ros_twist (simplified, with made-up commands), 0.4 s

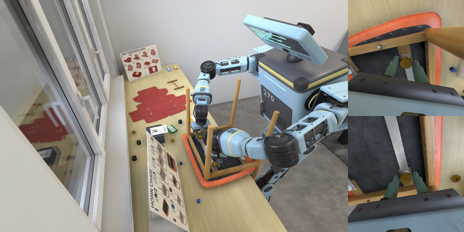R 481 -105 74, 1 0 -100, 100 2 0, 38. L 474 121 73, -1 0 -100, 92 -40 -1, 39. Base. Camera 778 720 945, -13 -77 -62, -98 21 -6

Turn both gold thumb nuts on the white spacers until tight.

right_twist: {linear: {x: -0.001, y: 0.000, z: 0.000}, angular: {x: 0.00, y: 0.00, z: -0.27}}
right_gripper: {position: 0.021}
left_twist: {linear: {x: 0.000, y: -0.001, z: 0.000}, angular: {x: 0.00, y: 0.00, z: -0.26}}
left_gripper: {position: 0.021}
cmd_vel: {linear: {x: 0.000, y: 0.000}, angular: {z: 0.000}}
